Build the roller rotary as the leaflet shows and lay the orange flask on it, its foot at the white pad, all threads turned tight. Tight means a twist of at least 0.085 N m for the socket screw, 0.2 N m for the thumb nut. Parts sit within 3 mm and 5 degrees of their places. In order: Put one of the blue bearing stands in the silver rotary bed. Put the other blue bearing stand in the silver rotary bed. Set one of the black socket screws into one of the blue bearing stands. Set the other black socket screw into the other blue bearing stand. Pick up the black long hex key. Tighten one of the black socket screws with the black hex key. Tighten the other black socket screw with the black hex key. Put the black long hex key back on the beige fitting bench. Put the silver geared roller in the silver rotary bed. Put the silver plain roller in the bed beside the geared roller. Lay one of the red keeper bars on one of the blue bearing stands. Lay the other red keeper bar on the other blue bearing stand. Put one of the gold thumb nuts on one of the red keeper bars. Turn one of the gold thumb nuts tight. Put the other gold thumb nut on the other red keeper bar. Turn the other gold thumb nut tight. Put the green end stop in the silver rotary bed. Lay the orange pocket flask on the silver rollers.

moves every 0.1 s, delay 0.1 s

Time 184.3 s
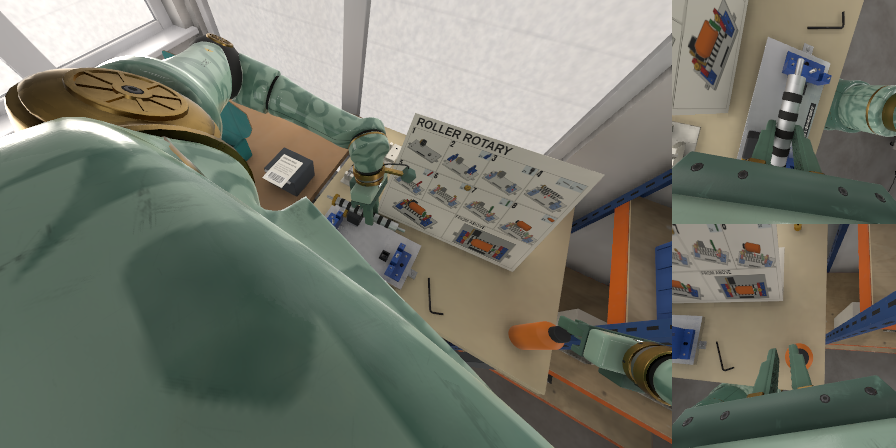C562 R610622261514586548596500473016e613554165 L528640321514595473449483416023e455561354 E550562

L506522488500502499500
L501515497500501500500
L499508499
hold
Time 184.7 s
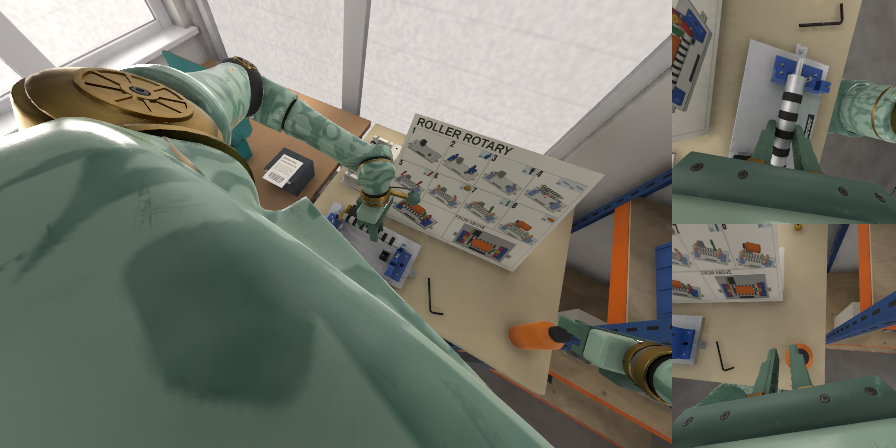C562 R610622261514586548596500473016e613554165 L529648317513595472447483417023e459565352 E550562

L499500500
hold
hold
L500499500
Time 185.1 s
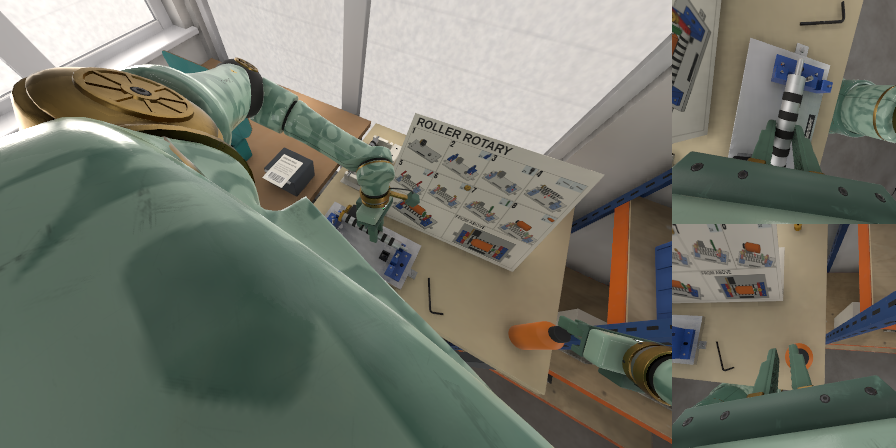C562 R610622261514586548596500473016e613554165 L529648317514595472447483417023e459565352 E550562

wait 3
L499500500
L499502501
L499504502
L499504502501499499500
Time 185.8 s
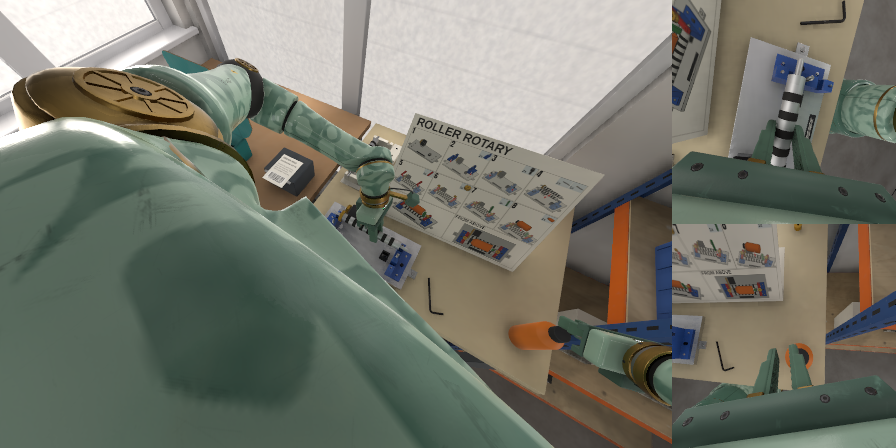C562 R610622261514586548596500473016e613554165 L529649318514595472447483417023e459565352 E550562

L498504502
L499504501
L500505501
L500505500
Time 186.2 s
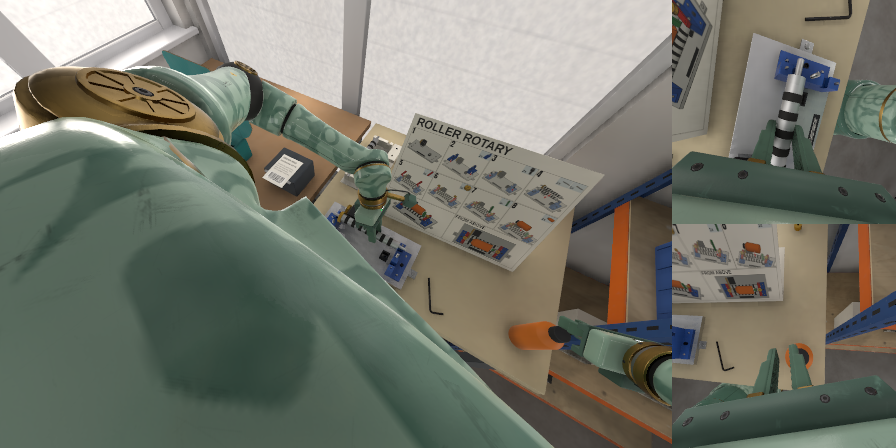C562 R610622261514586548596500473016e613554165 L529651318515595473448485416023e458566352 E550562

L499505500
L499505500
L500504499
L500504500
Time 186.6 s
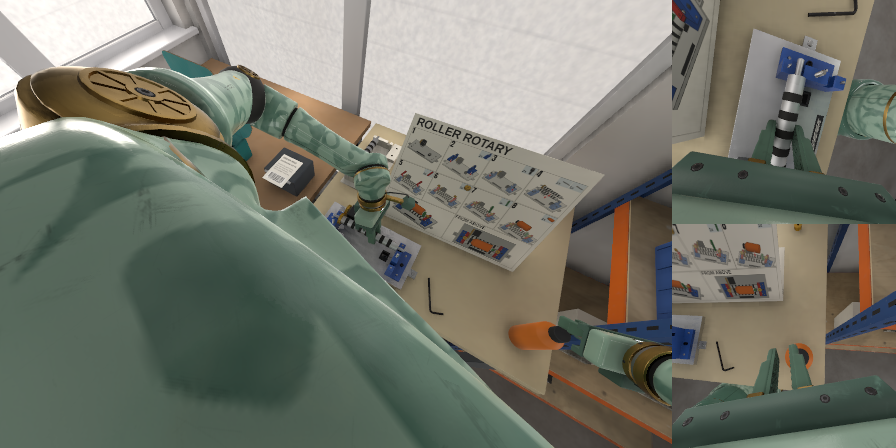C562 R610622261514586548596500473016e613554165 L529654318515595473447484416023e459568351 E550562

L500505500
L500505500
hold
L500499500
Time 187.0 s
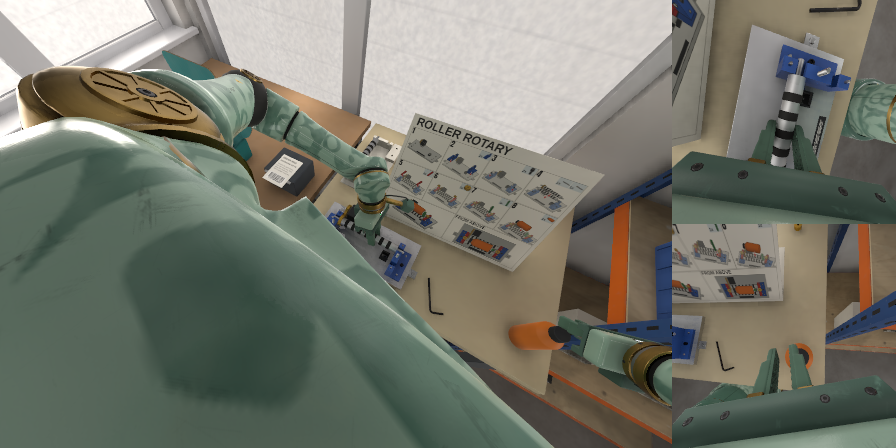C562 R610622261514586548596500473016e613554165 L529656318514595473447484417023e459569351 E550562

hold
hold
hold
hold
hold
